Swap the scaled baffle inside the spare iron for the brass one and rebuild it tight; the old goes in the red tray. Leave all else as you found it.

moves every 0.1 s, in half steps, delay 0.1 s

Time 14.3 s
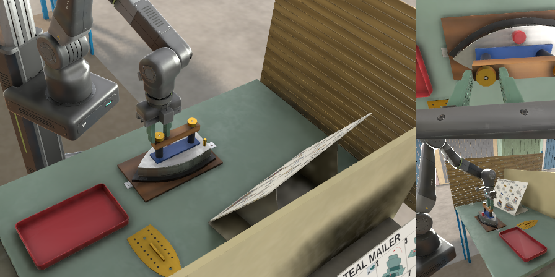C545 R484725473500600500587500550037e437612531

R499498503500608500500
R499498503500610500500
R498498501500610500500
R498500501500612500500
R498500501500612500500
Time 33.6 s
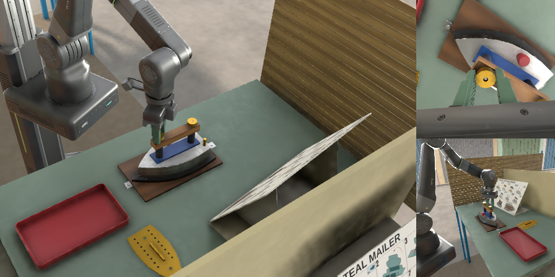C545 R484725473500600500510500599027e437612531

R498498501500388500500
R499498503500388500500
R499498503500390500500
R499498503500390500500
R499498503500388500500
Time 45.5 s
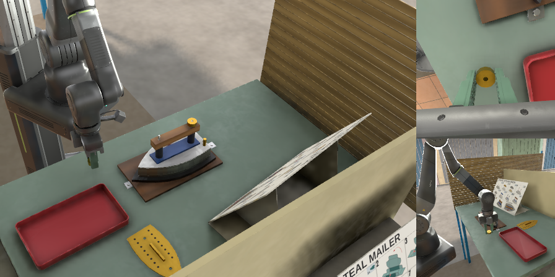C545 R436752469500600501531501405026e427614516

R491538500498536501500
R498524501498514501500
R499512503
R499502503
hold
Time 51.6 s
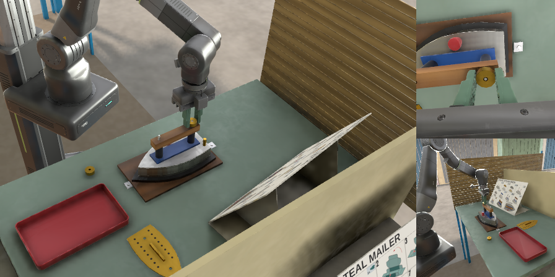C545 R506726490500600500571500570026e446614537

hold
hold
hold
R500498500500500500511
hold
hold
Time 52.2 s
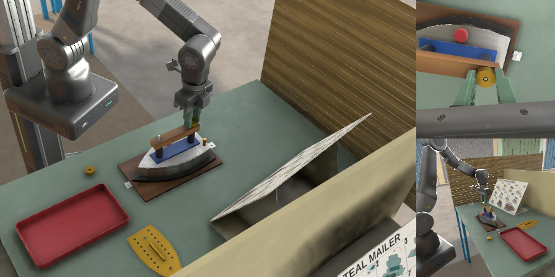C545 R506725489500600500563500578036e446614537

hold
R498500501500526500500
R498500501500570500500
R498498501500600500500
R498498501500610500500
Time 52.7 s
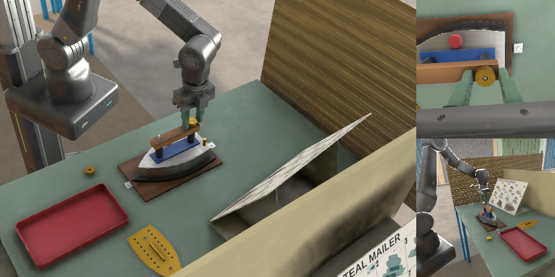C545 R506726489500600501590500544037e446614537

R498498501500612500500
R498498501498612501500
R496498502498610501500
R497500504500610500500
R499500503500612500500
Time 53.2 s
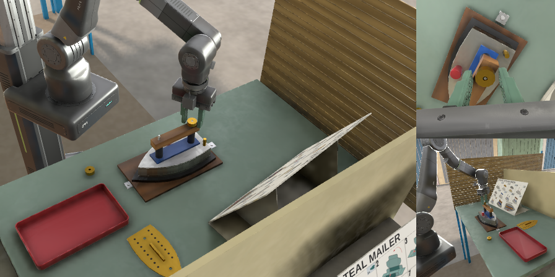C545 R506725490500600500583500445037e446614537

R498498501500612500500
R498498501500610500500
R498498501500610500500
R498498501500612500500
R498498501500612500500
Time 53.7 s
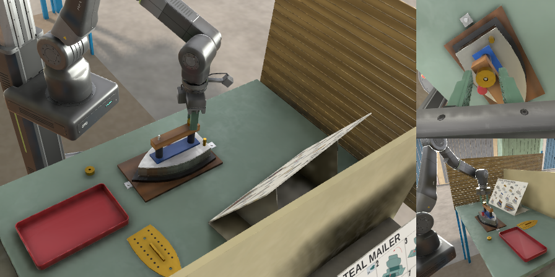C545 R506725489500600500494500400037e446614537

R498498501500612500500
R498500501500610500500
R498500501500610500500
R498498501500612500500
R498498501500612500500
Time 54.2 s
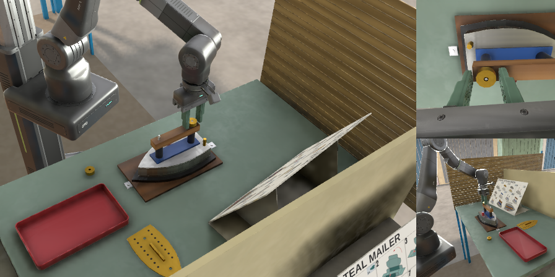C545 R506726489500600500411500455037e446614537

R498498501500610500500
R498498501500610500500
R498498501500612500500
R498498501499612498500
R498500501499612498500
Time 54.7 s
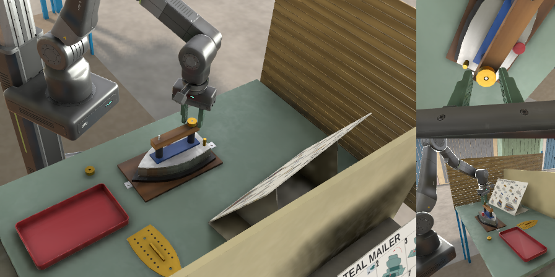C545 R506725489500600500416500554037e446614537

R496500502500610500500
R496498502500610500500
R498498501500612500500
R499498503500612500500
R498498501500586500500
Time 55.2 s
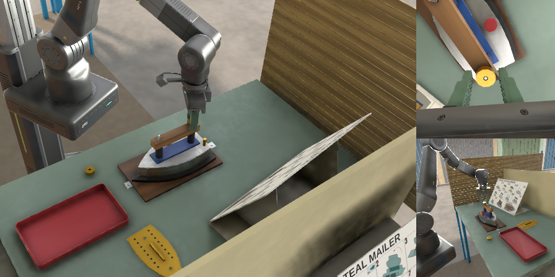C545 R506726489500600500504500600037e446614537

R498498501500542500500
hold
hold
R498498501500500500463
hold
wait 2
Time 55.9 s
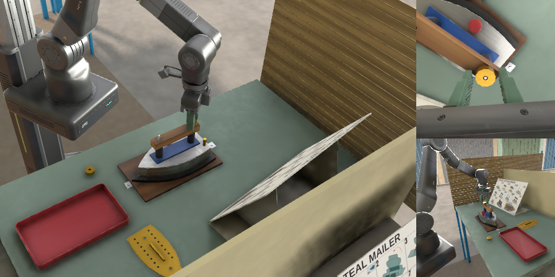C545 R506725489500600500523500597029e446614537

hold
hold
R498500501500492500500
R498500501500452500500
R498500501500412500500
R498500501500394500500
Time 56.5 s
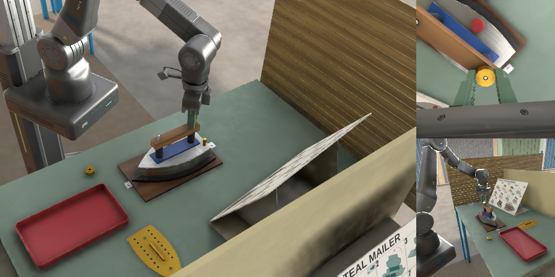C545 R506725489500600500499500600027e446614537

R498500501500390500500
R498500501500388500500
R498500501500388500500
R498498501500388500500
R498498501500388500500
